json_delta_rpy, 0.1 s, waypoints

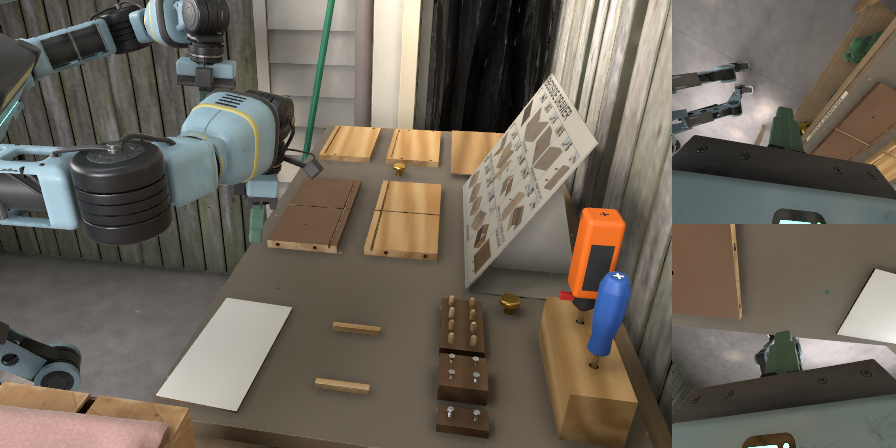R 544 -170 88, -15 1 -99, -10 -99 1, 0. L 504 156 196, -9 0 -100, 97 -23 -9, 0. Base. Camera 435 -1025 551, 25 85 -46, 96 -28 0

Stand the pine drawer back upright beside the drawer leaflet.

{"right": {"position": {"x": 0.2, "y": 0.3, "z": -0.5}, "rotation": {"roll": 0.2, "pitch": 0.3, "yaw": -0.2}}, "left": {"position": {"x": 14.3, "y": 2.1, "z": -15.0}, "rotation": {"roll": -1.5, "pitch": 0.2, "yaw": -15.5}}}
